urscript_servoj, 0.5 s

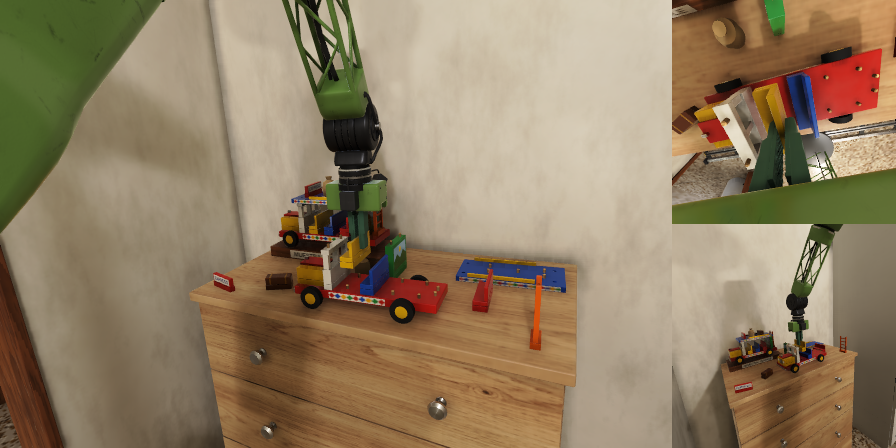R joints -9 44 103 0 33 6, 852 124 114, 0 0 -100, 5 -100 0, 6. Torso joints 816. Base. Camera 148 -239 391, 83 49 -27, 49 -87 -8
servoj([-0.1561, 0.7603, 1.7978, -0.0083, 0.5835, 0.1085])
rq_move(241)
set_torso([0.816])
set_base([0.000, 0.000, 0.0000])

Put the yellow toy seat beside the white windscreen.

servoj([-0.1657, 0.8015, 1.8112, -0.0016, 0.5288, 0.1122])
rq_move(255)
